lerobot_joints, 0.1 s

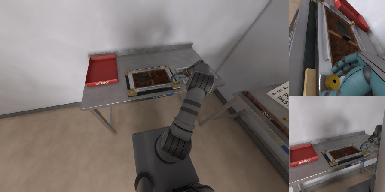R joints 37 48 -3 69 43 70 -108, 513 -227 38, 0 1 -100, 62 78 0, 38, tips 14 14 104, 21 65 106, 6 65 105. Torso joints 522. Base. Head -12 54. Camera 11 143 629, 57 -12 -81, -20 -98 0
{"j1.pos": 37.1, "j2.pos": 48.4, "j3.pos": -2.8, "j4.pos": 68.8, "j5.pos": 42.5, "j6.pos": 69.8, "j7.pos": -108.2, "grip.pos": 47, "thumb_x.pos": 13.6, "thumb_y.pos": 14.0, "thumb_z.pos": 104.4, "index_x.pos": 21.2, "index_y.pos": 64.6, "index_z.pos": 105.6, "middle_x.pos": 5.8, "middle_y.pos": 64.8, "middle_z.pos": 105.2, "t1.pos": 522.0, "forward.pos": 0.0, "left.pos": 0.0, "turn_left.pos": 0.0, "pan.pos": -11.6, "tilt.pos": 54.4}

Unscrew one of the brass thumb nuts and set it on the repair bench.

{"j1.pos": 37.0, "j2.pos": 48.4, "j3.pos": -2.8, "j4.pos": 68.7, "j5.pos": 42.5, "j6.pos": 69.8, "j7.pos": -108.2, "grip.pos": 60, "thumb_x.pos": 12.8, "thumb_y.pos": 8.8, "thumb_z.pos": 104.3, "index_x.pos": 20.2, "index_y.pos": 69.6, "index_z.pos": 105.6, "middle_x.pos": 5.8, "middle_y.pos": 69.8, "middle_z.pos": 105.2, "t1.pos": 522.0, "forward.pos": 0.0, "left.pos": 0.1, "turn_left.pos": 0.0, "pan.pos": -11.7, "tilt.pos": 54.4}
